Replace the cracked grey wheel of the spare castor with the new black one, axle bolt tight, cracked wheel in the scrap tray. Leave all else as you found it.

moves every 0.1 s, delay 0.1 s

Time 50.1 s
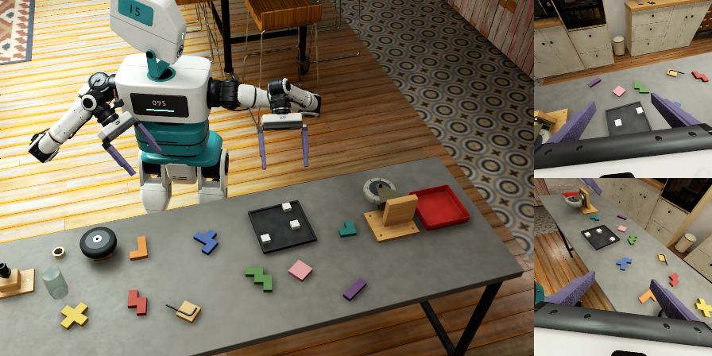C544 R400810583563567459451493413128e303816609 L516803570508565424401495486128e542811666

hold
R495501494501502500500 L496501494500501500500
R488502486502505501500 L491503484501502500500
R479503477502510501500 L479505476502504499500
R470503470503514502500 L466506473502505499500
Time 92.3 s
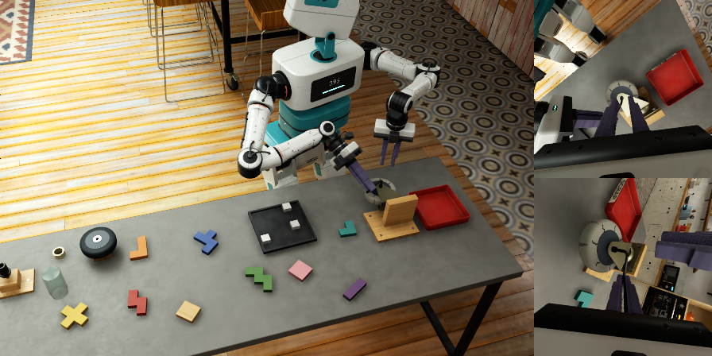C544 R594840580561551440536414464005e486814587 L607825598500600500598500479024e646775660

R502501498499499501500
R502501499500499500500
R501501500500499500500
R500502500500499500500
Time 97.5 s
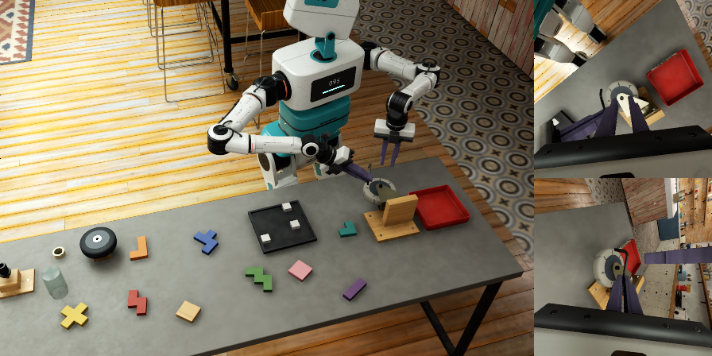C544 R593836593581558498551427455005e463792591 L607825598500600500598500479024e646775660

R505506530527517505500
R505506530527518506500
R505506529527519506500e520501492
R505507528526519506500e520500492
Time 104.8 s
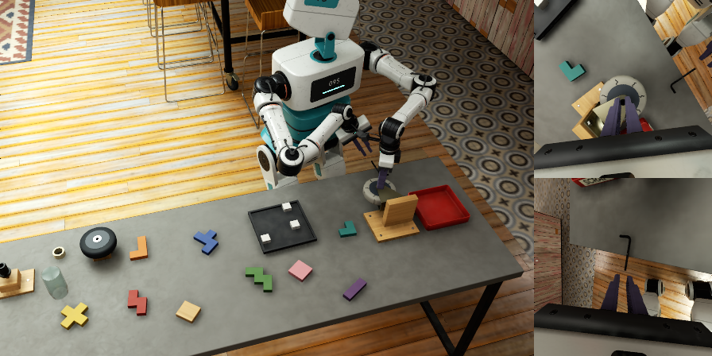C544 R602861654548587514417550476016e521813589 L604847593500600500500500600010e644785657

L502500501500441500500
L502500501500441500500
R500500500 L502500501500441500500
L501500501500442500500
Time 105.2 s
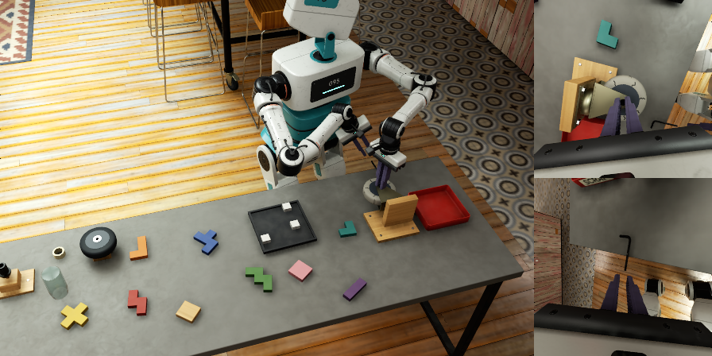C544 R602861654548587514417550476016e521813589 L604847593500600499429500571010e644785657

L501500502501442500500
L501500502501441500500
L501500502501441500500
L501500502500441500500
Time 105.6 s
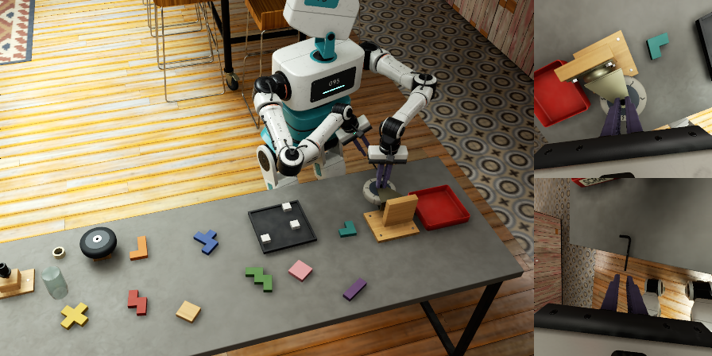C544 R602861654548587514417550476016e521813589 L604847593500600499401500489010e644784657

L500500502500441500500
L500500502501441500500e499493501
L500500501501441501500
L500500501501446501510
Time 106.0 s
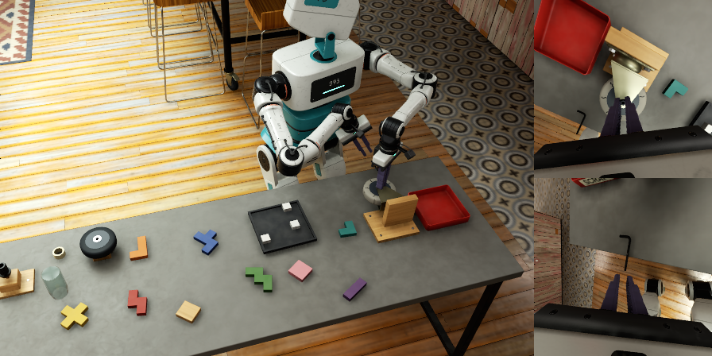C544 R602861654548587514417550476016e521813589 L604847593500600499447499415010e644782657

L500500501500466500500
hold
hold
L500500500501504500500
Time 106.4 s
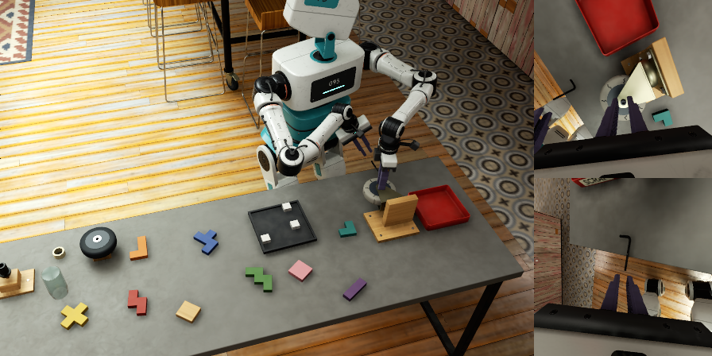C544 R602861654548587514417550476016e521813589 L604847593501600499497499400020e644781657

L500500500501525500500
L499500500500547500500
L500500500500557500500
L500500500500559500500
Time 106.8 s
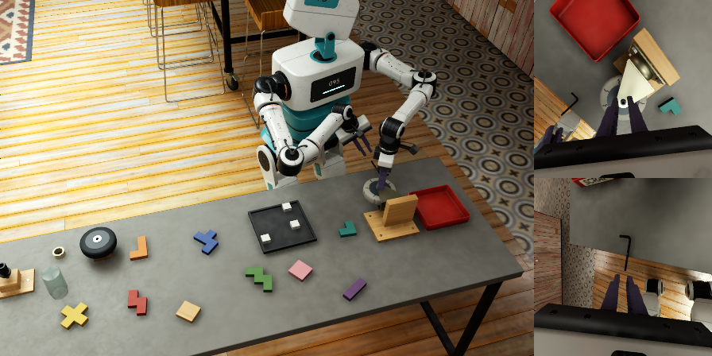C544 R602861654548587514417550476016e521813589 L604847593500600500451500413020e644782657

L500500500500559500500
L500500500500559500500
L500500500500559500500
L500500500500559500500
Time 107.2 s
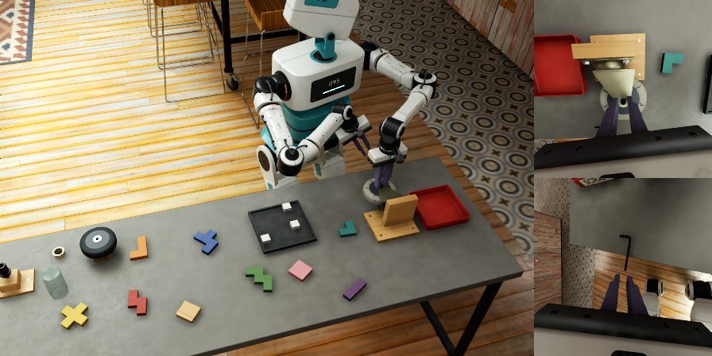C544 R602861654548587514417550476016e521813589 L604847593500600500404500474020e644783657

L500500500500558500500
L500500500500558500500
L500500500500559500500
L500500500500559500500
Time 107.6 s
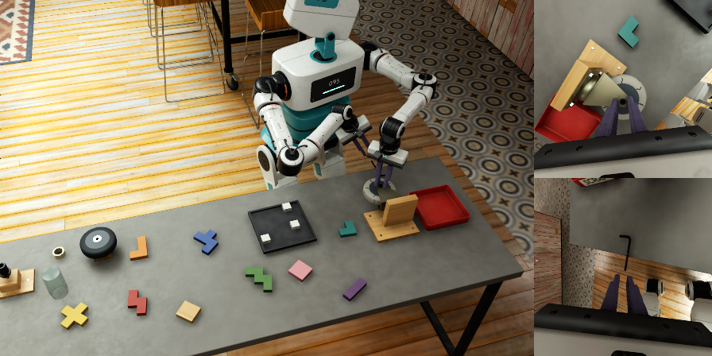C544 R602861654548587514417550476016e521813589 L604847593500600500426500567020e644784657

L500500500500559500500
L500500500500559499500
L500500500500558499500
L500500500500558500500
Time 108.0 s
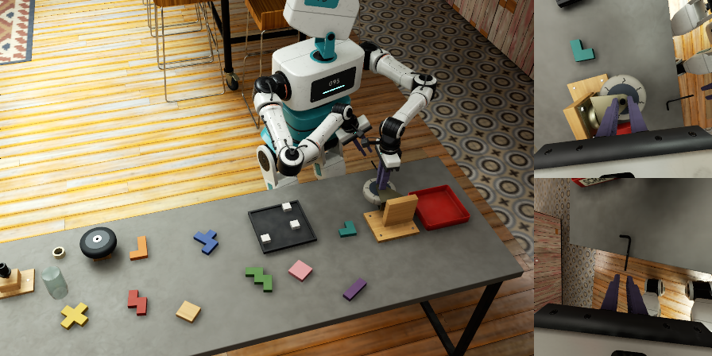C544 R602861654548587514417550476016e521813589 L604847593500600500496500600020e644785657

L500500500500559500500
L500500500500559500500
L500500500500559499500
L501500500500559499500
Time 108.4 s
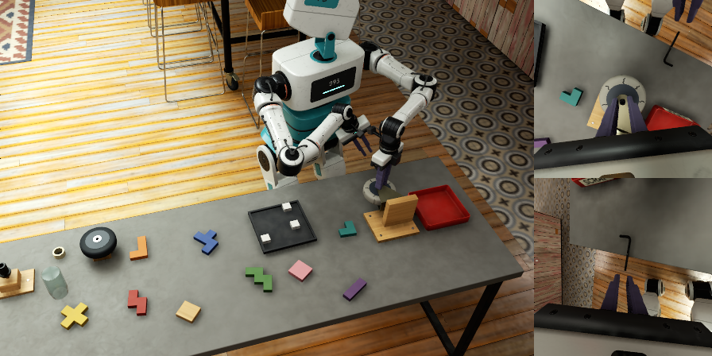C544 R602861654548587514417550476016e521813589 L604847593500600499582500557020e644786657

L500501500501559500500
L500501500501554500500
L500500500500534500500
hold
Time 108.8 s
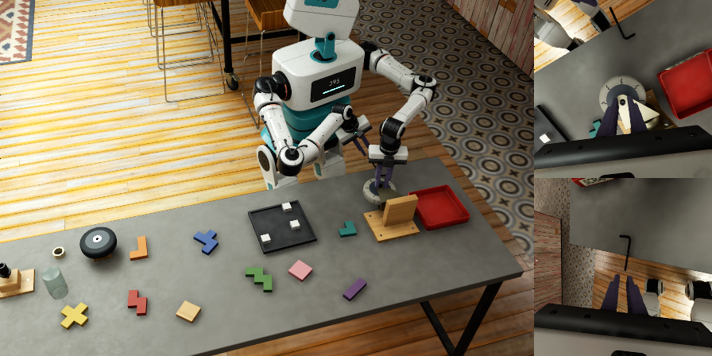C544 R602861654548587514417550476016e521813589 L604847593500600500598500479020e644786657

L500500500
hold
L500500500500500500488
L500500500
hold
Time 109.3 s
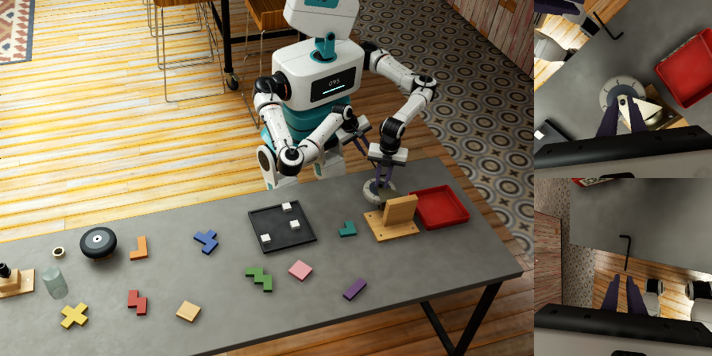C544 R602861654548587514417550476016e521813589 L604847593500600500597500474018e644786657

hold
L500500500500496499495
L500500500500475500500
L501500500500453500500
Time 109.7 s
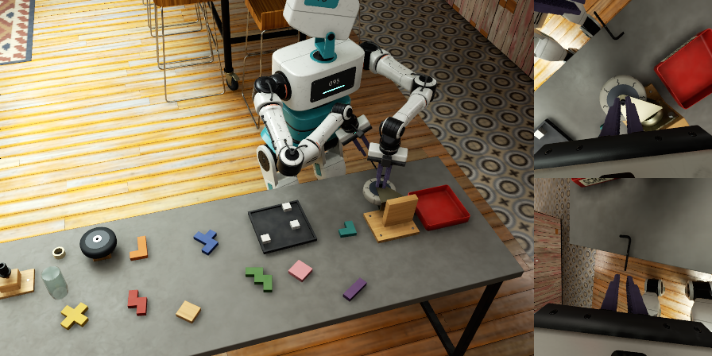C544 R602861654548587514417550476016e521813589 L604847593500600500597500477012e644786657

L501500500500443500500
L501500500500441500500
L501500500500441500500
L501500500500441500500
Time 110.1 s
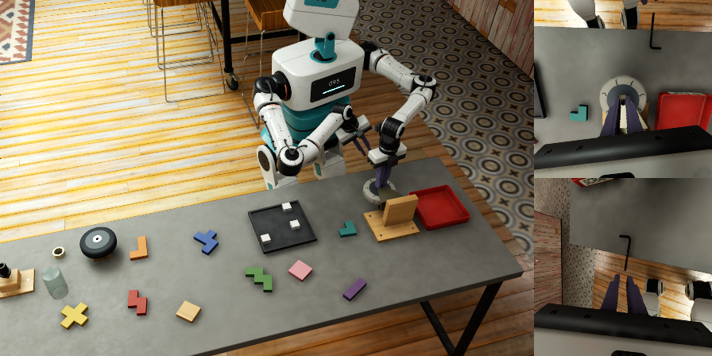C544 R602861654548587514417550476016e521813589 L604847593500600500578500562012e644786657

L501500500500441500500
L502500500500441500500
L502500500500441500500
L502500501500441500500
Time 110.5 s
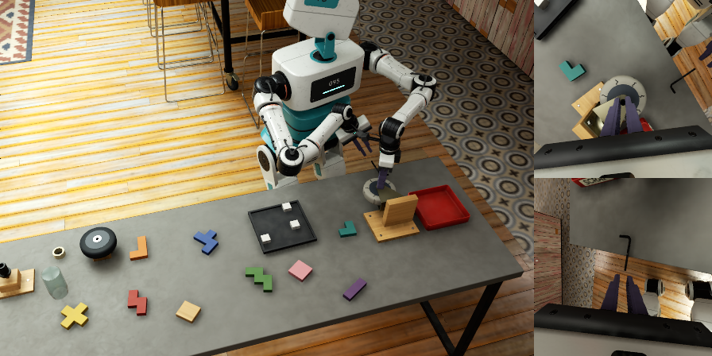C544 R602861654548587514417550476016e521813589 L604847593500600500500500600012e644785657

L502500501500441500500
L502500501500441500500
L502500501500441500500
L502500501501441500500
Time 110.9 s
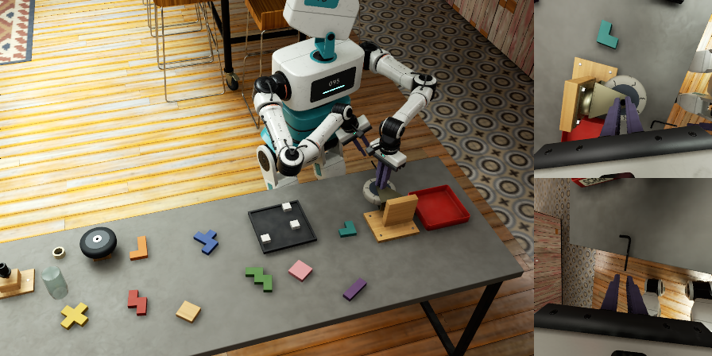C544 R602861654548587514417550476016e521813589 L604847593500600499429500571012e644785657

L501500502501441500500
L501500502500441499500
L501500502500442500500
L501500502501442500500
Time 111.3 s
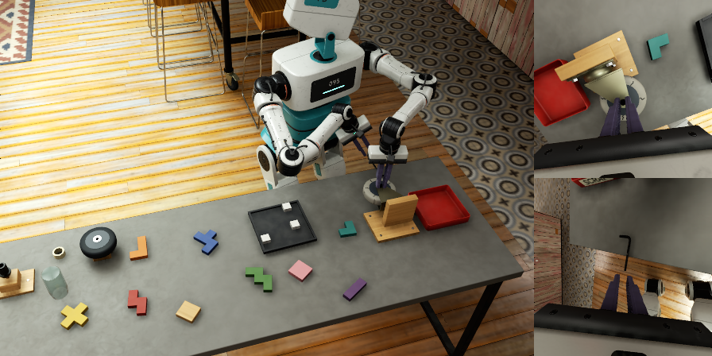C544 R602861654548587514417550476016e521813589 L604847593500600499401500488011e644784657

L500500502501441500500
L500500502501441500500
L500500501501441501500e499494500
L500500501500445500510
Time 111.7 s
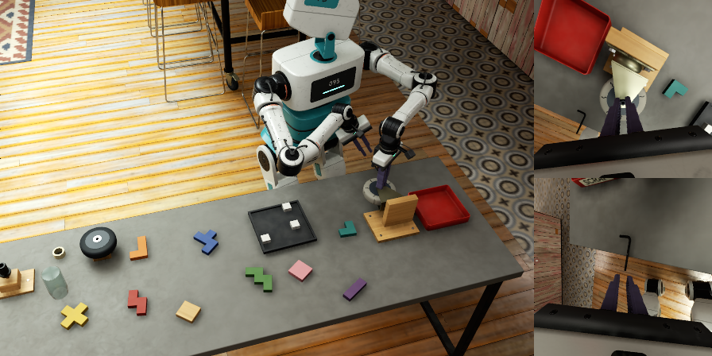C544 R602861654548587514417550476016e521813589 L604847593500600499447499415011e644783657

L500500501500466500509
hold
hold
L500500500500504500500
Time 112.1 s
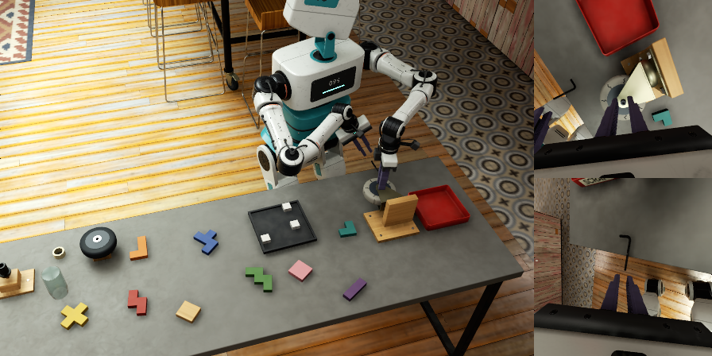C544 R602861654548587514417550476016e521813589 L604847593500600499497499400021e644781657

L500500500500525500500
L500500500500547500500
L500500500500557499500
L500500500500559499500
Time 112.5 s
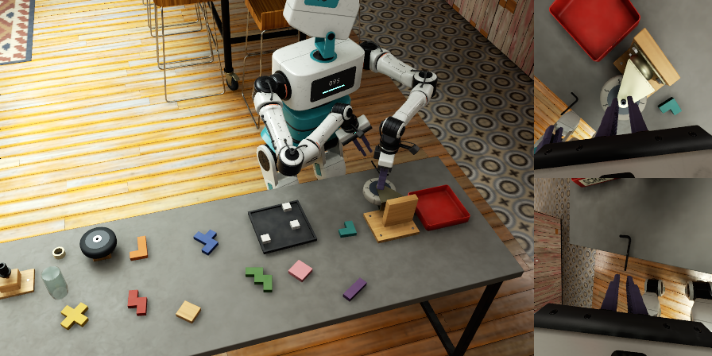C544 R602861654548587514417550476016e521812589 L604847593500600500451500413020e644782657

L499500500500559500500
L500500500500558500500
L501500500500559500500
L500500500500559500500
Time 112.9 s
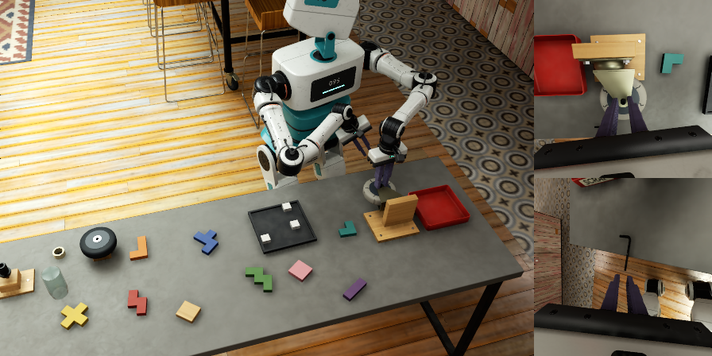C544 R602861654548587514417550476016e521812589 L604847593500600500401500484020e644783657

L500500500500558500500
L500500500500559500500
L500500500500559499500
L500500500500559499500
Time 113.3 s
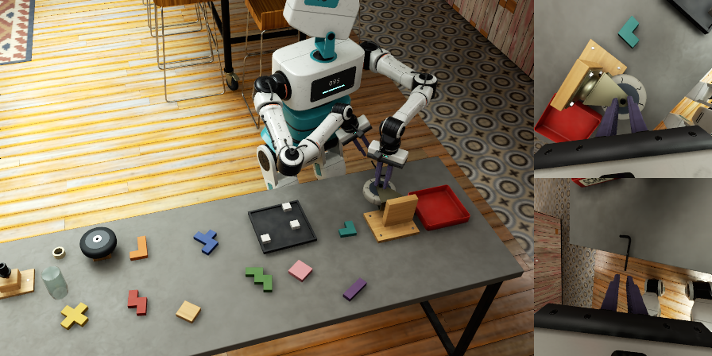C544 R602861654548587514417550476016e521812589 L604847593500600500419500558020e644784657

L499500500500559500500
L500500500500558500500
L501500500500558500500
L500500500501559500500
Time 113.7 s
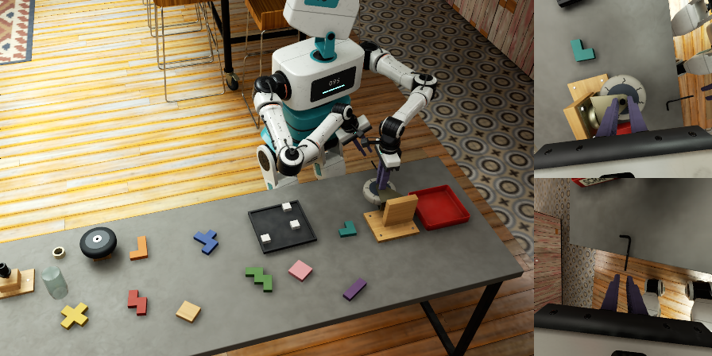C544 R602861654548587514417550476016e521812589 L604847593500600499495501600020e644785657

L500500500500559499500
L500500500500559499500
L500500500500559500500
L499500500500559500500
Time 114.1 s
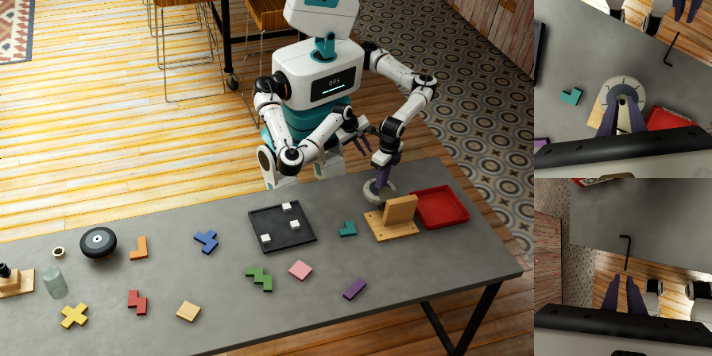C544 R602861654548587514417550476016e521812589 L604847593500600499582500557020e644786657

L500500500500558500500
L500500500500554499500
L500500500500534499500
L500500500500512500500
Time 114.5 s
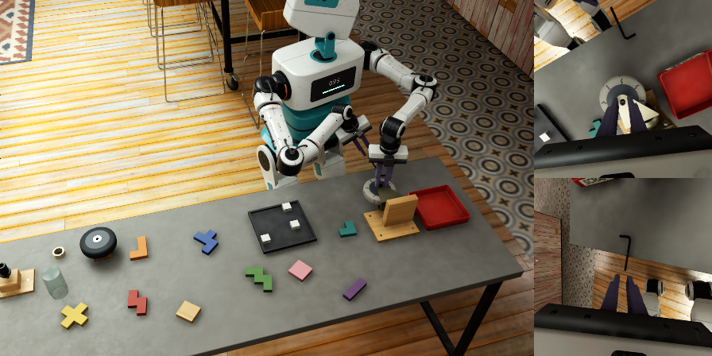C544 R602861654548587514417550476016e521812589 L604847593500600499598500479020e644786657

hold
hold
L500500500500500500488
hold
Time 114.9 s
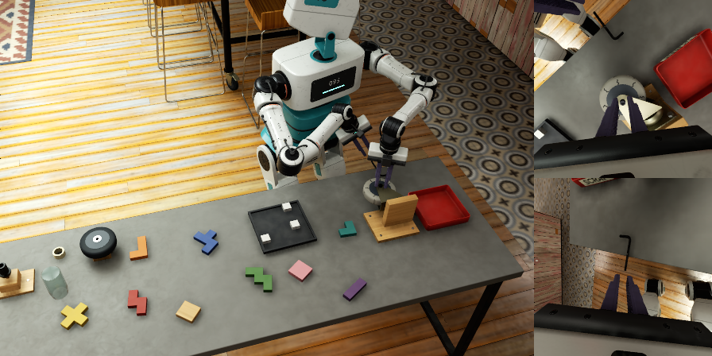C544 R602861654548587514417550476016e521812589 L604847593500600499597500475020e644786657

hold
hold
hold
L500500500500499500495
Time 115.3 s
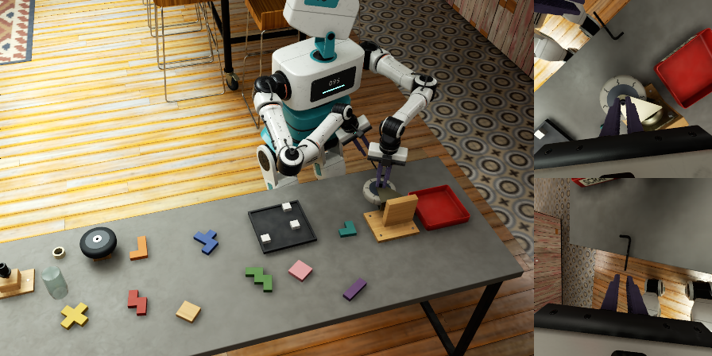C544 R602861654548587514417550476016e521812589 L604847593500600499597500475012e644786657

L500500500500495500500
L500500500500475500500
L501500500500453500500
L501500500500444500500
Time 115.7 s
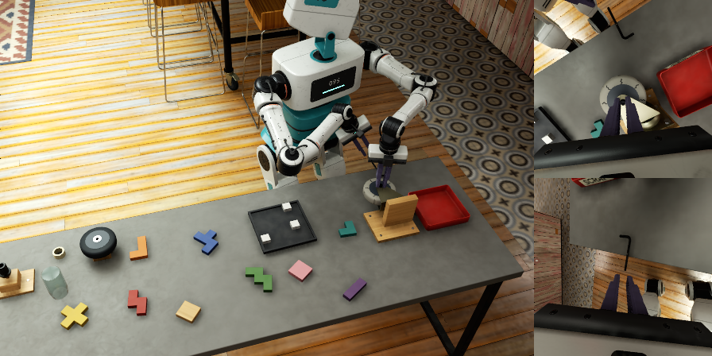C544 R602861654548587514417550476016e521812589 L604847593500600499599500512012e644786657

L501500500500442500500
L501500500500441500500
L501500500500441500500
L502500500500441501500
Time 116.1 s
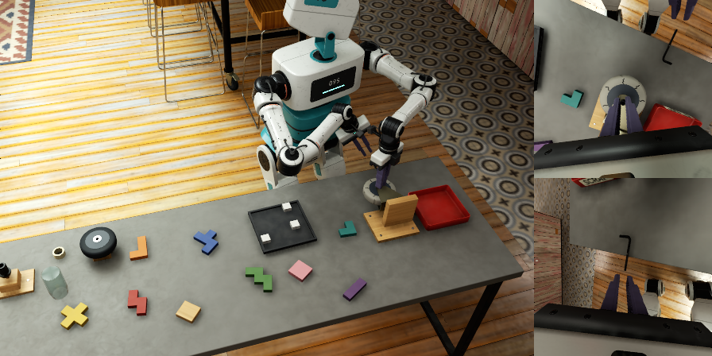C544 R602861654548587514417550476016e521812589 L604847593500600499562500578012e644785657

L502500500500441501500
L502500500500441500500
L502500500500441500500
L502500501500441500500
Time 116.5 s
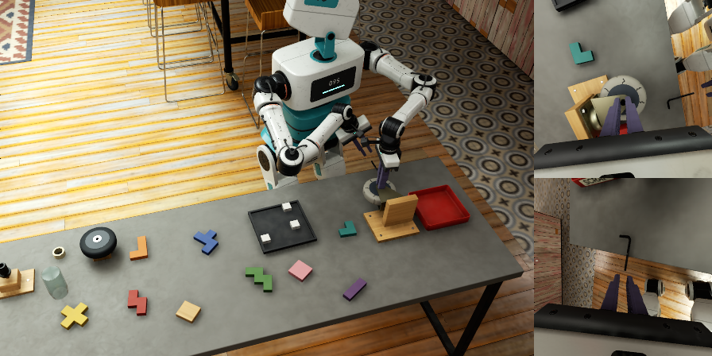C544 R602861654548587514417550476016e521812589 L604847593500600499467500594012e644785657

L502500501500441500500
L502500501501441500500
L502500501501441500500
L501500502500441500500
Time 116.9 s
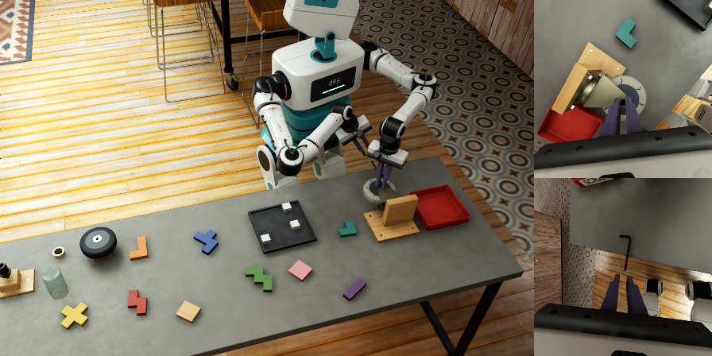C544 R602861654548587514417550476016e521812589 L604847593500600499410500543012e644785657

L501500502500441500500
L501500502501441500500
L501500502501441500500
L500500502501441500500
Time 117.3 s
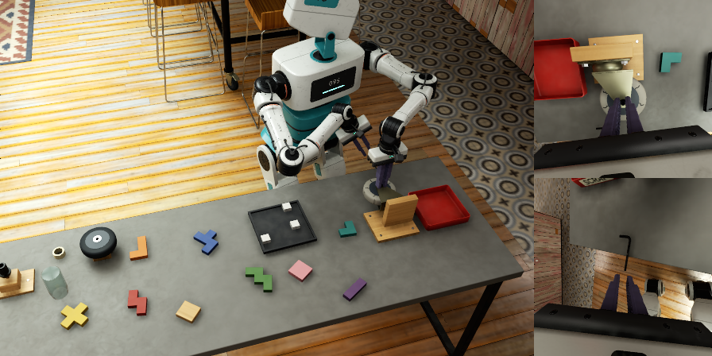C544 R602861654548587514417550476016e521812589 L604847593500600499416500446012e644784657

L500500502501441500500
L500500501500441501500e500493501
L500500501500446501510
L500500501500467500509
